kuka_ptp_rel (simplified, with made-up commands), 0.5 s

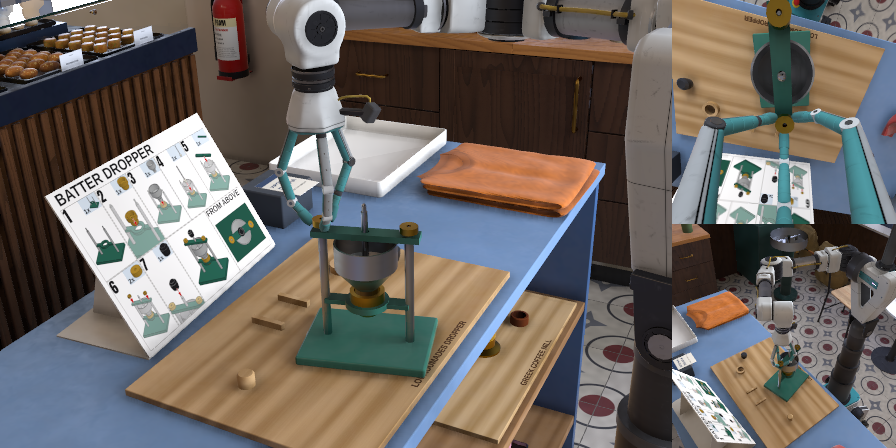R joints 87 17 -84 83 -94 95 163, 519 50 228, 0 0 -100, 13 99 0, 23, tips 0 -17 199, 16 10 199, -15 9 199. Torso joints 479. Base. Camera -232 905 765, 58 -69 -43, -78 -63 -5

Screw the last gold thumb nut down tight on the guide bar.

PTP_REL {A1 0.48, A2 0.11, A3 -0.42, A4 0.02, A5 0.66, A6 -0.29, A7 -39.74}
GRIP(32.2)
SET_thumb({thumb_x 0.0, thumb_y -5.9, thumb_z 0.3})
SET_index({index_x 5.9, index_y 3.0, index_z 0.5})
SET_middle({middle_x -5.5, middle_y 3.0, middle_z -0.3})
